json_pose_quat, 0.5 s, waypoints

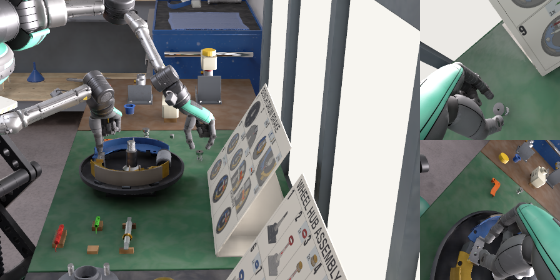R 406 66 115, 1 -1 -100, -49 87 -1, 4, tips 16 34 123, 16 61 124, 6 44 65, -10 41 58, -21 40 53. L 562 334 48, -2 -1 -100, -88 -48 2, 16, tips 15 -25 124, 15 -69 125, 6 -43 74, -10 -40 66, -22 -39 60. Base. Camera 1338 -1214 800, -40 83 -39, 90 44 2
{"right": {"position": [0.406, 0.066, 0.115], "rotation": [0.003, -0.253, 0.968, -0.006], "gripper": 0.004, "thumb": [0.016, 0.034, 0.123], "index": [0.016, 0.061, 0.124], "middle": [0.006, 0.044, 0.065], "ring": [-0.010, 0.041, 0.058], "little": [-0.021, 0.040, 0.053]}, "left": {"position": [0.562, 0.334, 0.048], "rotation": [0.007, 0.861, -0.508, -0.005], "gripper": 0.016, "thumb": [0.015, -0.025, 0.124], "index": [0.015, -0.069, 0.125], "middle": [0.006, -0.043, 0.074], "ring": [-0.010, -0.040, 0.066], "little": [-0.022, -0.039, 0.060]}, "base": [0.000, 0.000, 0.000]}

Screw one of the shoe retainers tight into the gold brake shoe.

{"right": {"position": [0.406, 0.066, 0.118], "gripper": 0.016, "thumb": [0.015, 0.025, 0.125], "index": [0.015, 0.068, 0.126], "middle": [0.006, 0.043, 0.073], "ring": [-0.010, 0.040, 0.065], "little": [-0.021, 0.039, 0.059]}, "left": {"gripper": 0.017, "thumb": [0.015, -0.024, 0.125], "little": [-0.021, -0.038, 0.059]}}
